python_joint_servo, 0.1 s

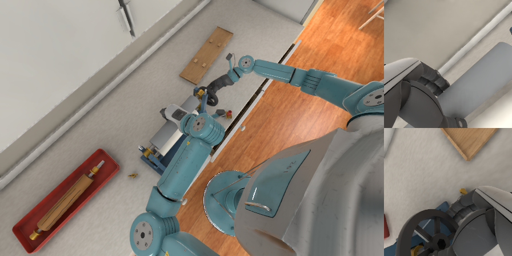R joints 27 42 -33 73 109 -56 59, 495 -208 83, 1 100 -1, 54 -1 -84, 63, tips 15 8 125, 21 87 126, 3 86 125. L joints 65 15 -72 109 19 -98 74, 488 8 200, 17 -1 -98, -98 1 -17, 40, tips 15 -19 124, 21 -74 125, 4 -74 125. Torso joints 423. Base. Camera 289 176 801, 21 -29 -93, -79 -61 1
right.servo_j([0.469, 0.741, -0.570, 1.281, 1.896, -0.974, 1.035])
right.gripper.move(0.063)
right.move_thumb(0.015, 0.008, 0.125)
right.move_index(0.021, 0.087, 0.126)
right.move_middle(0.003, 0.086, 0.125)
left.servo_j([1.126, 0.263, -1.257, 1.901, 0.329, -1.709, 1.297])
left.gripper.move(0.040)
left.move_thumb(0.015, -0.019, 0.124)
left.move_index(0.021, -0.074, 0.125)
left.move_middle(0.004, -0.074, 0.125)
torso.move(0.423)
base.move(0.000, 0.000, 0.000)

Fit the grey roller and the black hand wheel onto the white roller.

right.servo_j([0.481, 0.748, -0.584, 1.288, 1.890, -0.985, 1.080])
right.gripper.move(0.048)
right.move_thumb(0.019, 0.042, 0.119)
right.move_index(0.020, 0.064, 0.123)
right.move_middle(0.005, 0.073, 0.123)
left.servo_j([1.082, 0.274, -1.297, 1.880, 0.278, -1.656, 1.320])
left.gripper.move(0.026)
left.move_thumb(0.018, -0.051, 0.115)
left.move_index(0.020, -0.053, 0.120)
left.move_middle(0.004, -0.063, 0.122)
